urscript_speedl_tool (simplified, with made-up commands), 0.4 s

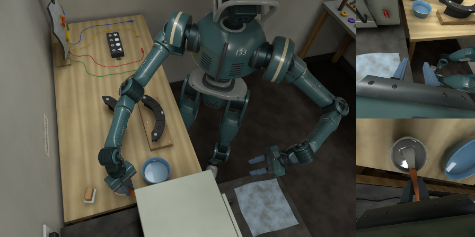R -131 1069 392, 27 93 -23, 68 -2 74, 15. L 367 1013 480, -71 70 4, 7 1 100, 40. Base. Camera 1139, 5 82 57, 100 -6 0

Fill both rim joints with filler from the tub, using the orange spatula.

right: speedl(in_tool([0.002, -0.001, 0.004, 0.01, -0.01, 0.01]), a=5)
right: rq_move(255)
left: speedl(in_tool([0.000, 0.000, 0.000, 0.00, 0.00, 0.00]), a=5)
left: rq_move(161)
set_base([0.000, 0.000, 0.000])
